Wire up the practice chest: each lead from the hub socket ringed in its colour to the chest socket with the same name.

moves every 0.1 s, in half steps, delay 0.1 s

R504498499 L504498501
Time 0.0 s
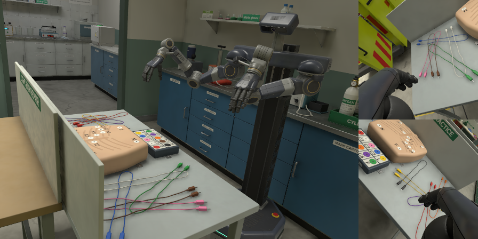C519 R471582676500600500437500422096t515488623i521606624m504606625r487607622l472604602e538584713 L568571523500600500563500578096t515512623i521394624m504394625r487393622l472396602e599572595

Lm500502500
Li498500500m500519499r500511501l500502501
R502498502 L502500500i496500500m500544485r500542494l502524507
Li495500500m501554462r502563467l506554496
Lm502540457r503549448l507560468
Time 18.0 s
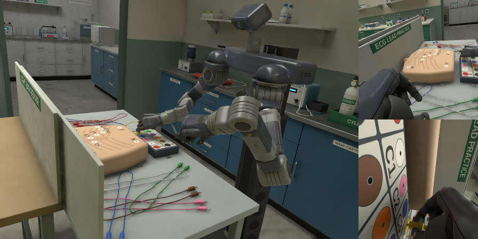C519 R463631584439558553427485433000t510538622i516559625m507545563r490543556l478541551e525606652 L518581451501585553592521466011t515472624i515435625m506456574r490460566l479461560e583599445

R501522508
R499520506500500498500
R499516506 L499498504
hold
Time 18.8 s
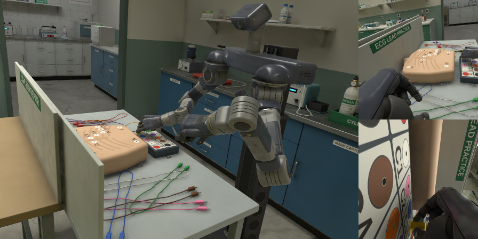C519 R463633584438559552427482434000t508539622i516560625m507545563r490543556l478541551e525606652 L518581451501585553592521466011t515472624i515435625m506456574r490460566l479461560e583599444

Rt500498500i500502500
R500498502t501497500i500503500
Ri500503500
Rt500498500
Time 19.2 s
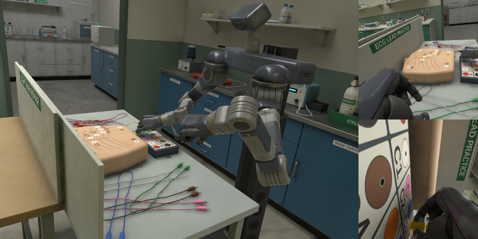C519 R463633584439559553427483434003t508536622i516563625m507545563r490543556l478541551e525606652 L518581451501585553592521466011t515472624i515435625m506456574r490460566l479461560e583599444

Rt503496501i499500500m500498503r500500503l500500502
Rt505495502i499500500m500498507r500499504l500499503
Rt505495502m500501506r500498507l501498506
R502496502t504497501m500500505
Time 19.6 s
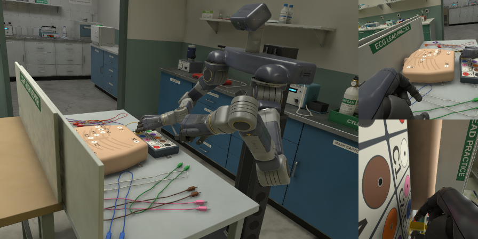C519 R463632584439559552427483434008t512531623i515565625m507543568r490542559l478541553e525606652 L518581451501585553592521466011t515472624i515435625m506456574r490460566l479461560e583599444

R507484495500500498500t502498501m499500505r500501503l500500503
R514468489495498495500r500500502l500500502
R515458485485492483500i500501500r500500502
R510452486476486470500r500499502
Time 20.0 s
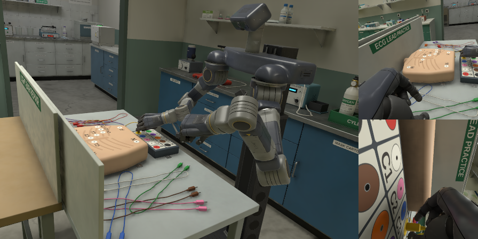C519 R465628582440563550427484433010t514529624i515565625m506543573r490541564l478540558e525607652 L518581451501585553592521466011t515472624i515435625m506456574r490460566l479461560e583599444

R506450489471484463500t501500500l501500501e514500508
R502452489466482460500
R498456488465482456500m500500501
R493458487467482455500
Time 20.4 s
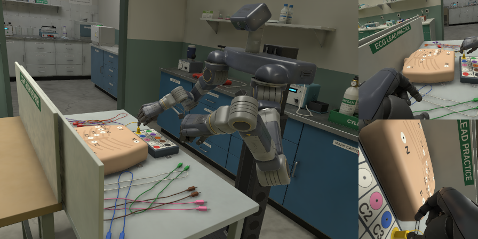C519 R466620579454584529431487429011t515529625i515566625m506543574r490541566l479539559e527606653 L518581451501585553592521466011t515472624i515435625m506456574r490460566l479461560e583599445

R492460487467482453500
R487460486464482448500
R485456485463482444500
R480454481463480442500i500499500
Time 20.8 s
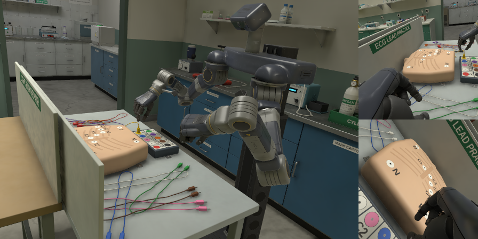C519 R465610574491600498438493422011t515529624i515566625m506543574r490541566l479539559e517598655 L518581451501585553592521466011t515472624i515435625m506456574r490460566l479461560e583599445

R478456480464482440500
R476458480466484439500e441472470
R478462482469484443500e445474468
R483472485474488450500
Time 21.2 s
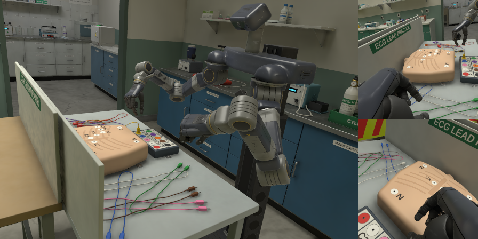C519 R461600569536590475447497415011t515529624i515565625m506543574r490541566l479539559e504592649 L518581451501585553592521466011t515472624i515435625m506456574r490460566l479461560e583599444

R486480490482490459500
R490484492488494470500
R495488493493496483500
R500494498497498493500
